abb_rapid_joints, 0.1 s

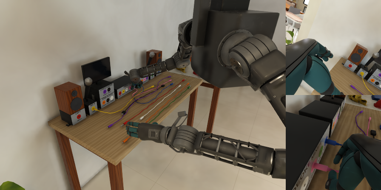R joints -21 44 10 86 5 -82 144, 297 -690 39, 30 -27 -91, -72 -69 -3, 8, tips 17 30 107, 18 63 108, 6 43 72, -10 41 65. L joints -31 51 -15 134 61 -11 35, 348 100 247, 9 -89 -44, -99 -2 -15, 96, tips 15 12 123, 21 -106 124, 4 -106 125, -13 -107 122. Torso joints 491. Base. Camera 447 744 726, -14 -88 -46, -99 16 -1
T_ROB_R: MoveAbsJ [-21.5,43.7,9.7,86.4,5.2,-81.8,144.5], vmax, fine, tool0;
T_ROB_R: g_MoveTo 7.9;
T_ROB_R: Set_thumb [17.4,30.5,106.9];
T_ROB_R: Set_index [17.7,63.4,107.5];
T_ROB_R: Set_middle [6.0,43.4,72.3];
T_ROB_R: Set_ring [-10.0,41.2,64.6];
T_ROB_L: MoveAbsJ [-30.5,50.6,-15.1,133.6,61.4,-10.7,34.7], vmax, fine, tool0;
T_ROB_L: g_MoveTo 96.0;
T_ROB_L: Set_thumb [15.1,12.0,123.1];
T_ROB_L: Set_index [21.1,-105.7,124.2];
T_ROB_L: Set_middle [4.0,-106.2,125.3];
T_ROB_L: Set_ring [-12.5,-106.9,121.5];
Set_torso [491.3];
Set_base [0.0,0.0,0.0];

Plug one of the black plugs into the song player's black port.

T_ROB_R: MoveAbsJ [-26.5,43.9,13.4,94.4,6.1,-85.9,144.3], vmax, fine, tool0;
T_ROB_R: g_MoveTo 9.0;
T_ROB_R: Set_thumb [17.5,29.8,106.4];
T_ROB_R: Set_index [17.1,64.2,107.5];
T_ROB_R: Set_middle [6.0,43.4,74.3];
T_ROB_R: Set_ring [-10.1,40.0,66.2];
T_ROB_L: MoveAbsJ [-30.5,50.7,-15.1,133.6,61.5,-10.6,34.7], vmax, fine, tool0;
Set_base [0.1,-0.1,0.0];
